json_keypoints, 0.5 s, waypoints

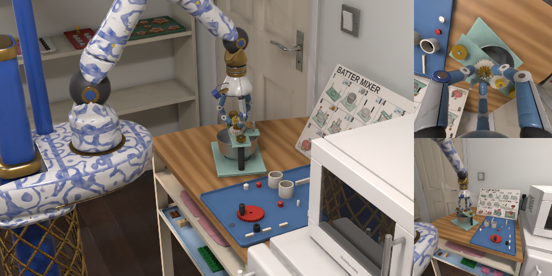R 482 -51 950, 0 -1 -100, 14 99 -1, 35, tips 0 -25 146, 22 13 147, -22 13 146. Base. Camera -266 -1564 1753, 35 82 -45, 91 -41 -4
{"arm": {"points": [481.3, -49.1, 1070.3, 477.8, -78.0, 950.6, 485.7, -23.4, 949.9], "thumb": [0.0, -25.4, 146.4], "index": [22.2, 13.1, 146.5], "middle": [-22.3, 12.8, 146.5]}, "base": [0.0, 0.0, 0.000]}

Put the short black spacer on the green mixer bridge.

{"arm": {"points": [450.9, -135.6, 1072.0, 447.6, -161.5, 952.3, 454.6, -112.6, 951.7], "thumb": [0.0, -23.2, 146.4], "index": [18.9, 11.2, 145.2], "middle": [-19.2, 11.0, 145.2]}, "base": [0.2, 0.5, 0.000]}
